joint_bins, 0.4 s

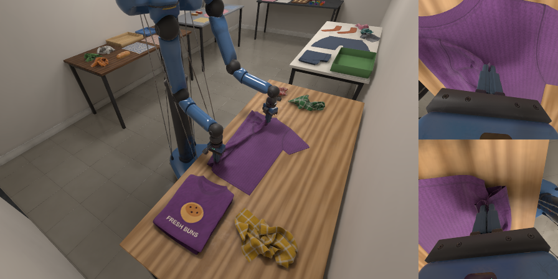R joints 17 -1 85 0 -84 -107, 409 -319 842, 0 -1 -100, -100 1 0, 6. L joints -9 20 64 0 -83 -109, 542 143 873, 0 0 -100, 88 -47 0, 3. Torso joints 835. Base. Camera 858 -1035 1798, -41 60 -68, 84 54 -4

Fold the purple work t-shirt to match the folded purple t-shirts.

128 130 114 128 140 128 19 128 128 128 128 128 128 0 128 128 128 128
